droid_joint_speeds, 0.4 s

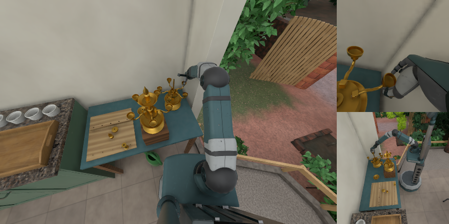R joints -4 53 74 14 17, 780 78 226, 4 18 -98, 99 -16 1, 30, tips 15 16 124, 15 77 125, 6 44 64. Torso joints 715. Base. Head 3 56. Camera 11 177 895, 56 3 -83, 5 -100 0

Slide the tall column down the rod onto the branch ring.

[0.00, 0.00, 0.00, 0.00, 0.00, 0.63, 0.000, 0.000, 0.000, 0.000, 0.003, 0.000, 0.000, -0.001, 0.018, 0.000, 0.000, 0.000, 0.000, 0.00, 0.00]
